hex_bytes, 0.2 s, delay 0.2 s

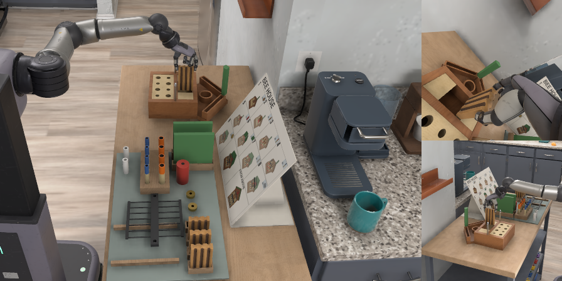R -35 903 1455, 1 100 -1, 100 -1 5, 34, tips 12 8 104, 13 71 105, 5 38 53, -8 36 47. Base. Camera 1897, 4 65 76, 100 -6 0

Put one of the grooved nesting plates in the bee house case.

7F7802835800800800C6381480B801800800800800800800800800800800800800
